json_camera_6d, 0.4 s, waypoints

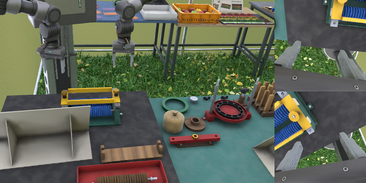R -414 -112 1421, -7 84 54, -99 -14 10, 80. L -77 -148 1517, -7 84 54, -100 -3 -8, 80. Base. Camera 957, 7 -84 -54
{"right": {"position": [-0.414, -0.112, 1.421], "rotation": [-0.159, 0.528, -0.834, -0.985, -0.143, 0.097], "gripper": 0.080}, "left": {"position": [-0.077, -0.148, 1.517], "rotation": [0.052, 0.542, -0.839, -0.996, -0.031, -0.082], "gripper": 0.080}, "base": [0.000, 0.000, 0.000]}

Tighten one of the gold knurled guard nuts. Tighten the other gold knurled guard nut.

{"done": true}
